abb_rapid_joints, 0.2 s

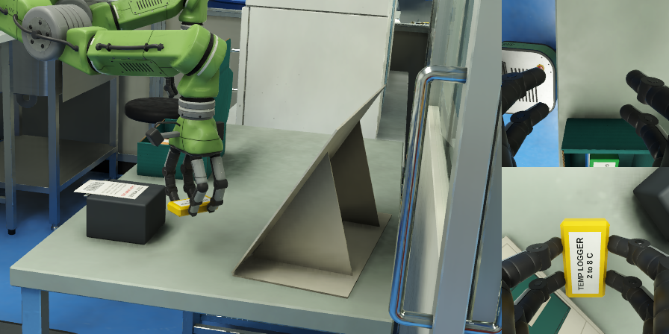R joints 19 31 31 35 140 119 -19, 611 -380 891, 1 0 -100, -76 65 -1, 35, tips 18 -26 146, 18 26 146, -18 25 146, -18 -26 146. L joints 28 -37 84 62 127 138 -77, 387 360 919, 0 0 -100, 100 6 0, 71, tips 18 43 146, 18 -43 147, -18 -43 147, -18 43 147. Torso joints 749. Base. Camera 954 -1628 1342, -19 94 -29, 98 21 6
T_ROB_R: MoveAbsJ [19.0,30.8,30.8,35.4,139.7,119.0,-19.0], vmax, fine, tool0;
T_ROB_R: g_MoveTo 35.4;
T_ROB_R: Set_thumb [18.0,-25.5,146.1];
T_ROB_R: Set_index [18.4,25.9,146.2];
T_ROB_R: Set_middle [-18.4,25.2,146.2];
T_ROB_R: Set_ring [-18.4,-26.2,146.1];
T_ROB_L: MoveAbsJ [28.1,-37.4,83.5,62.0,127.2,138.5,-77.5], vmax, fine, tool0;
T_ROB_L: g_MoveTo 70.7;
T_ROB_L: Set_thumb [18.5,43.4,146.4];
T_ROB_L: Set_index [18.4,-43.3,146.6];
T_ROB_L: Set_middle [-18.4,-43.4,146.5];
T_ROB_L: Set_ring [-18.4,42.9,146.5];
Set_torso [748.8];
Set_base [0.0,0.0,0.0];

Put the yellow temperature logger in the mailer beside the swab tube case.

T_ROB_R: MoveAbsJ [17.0,23.6,39.6,39.4,133.9,128.4,-18.5], vmax, fine, tool0;
T_ROB_R: g_MoveTo 20.6;
T_ROB_R: Set_thumb [18.0,-17.6,144.0];
T_ROB_R: Set_index [18.4,14.1,143.0];
T_ROB_R: Set_middle [-18.4,14.3,143.3];
T_ROB_R: Set_ring [-18.4,-14.6,143.0];
T_ROB_L: g_MoveTo 71.1;
T_ROB_L: Set_thumb [18.5,43.5,146.4];
T_ROB_L: Set_index [18.4,-43.6,146.6];
T_ROB_L: Set_middle [-18.4,-43.8,146.5];
T_ROB_L: Set_ring [-18.4,43.0,146.5];
Set_base [-0.1,-0.1,0.0];
